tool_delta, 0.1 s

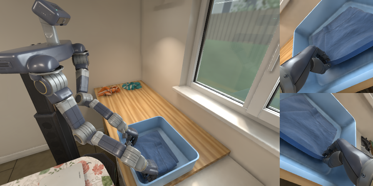R 35 703 406, -11 99 -5, 90 12 41, 1, tips 11 33 125, 21 48 125, 2 50 127, -13 47 122, -28 49 110. L -57 704 612, -11 99 -5, -90 -12 -41, 1, tips 18 -37 124, 23 -54 125, 4 -51 126, -13 -47 121, -27 -49 109. Base. Camera 1542, 0 46 89, 100 0 0

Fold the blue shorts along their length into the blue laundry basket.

R500499506501500500499t507533487i498483491m503488494r500499500l500501500 L500501506498499500499t500471487i497516493m501511494r500499500l500500500 B500500500
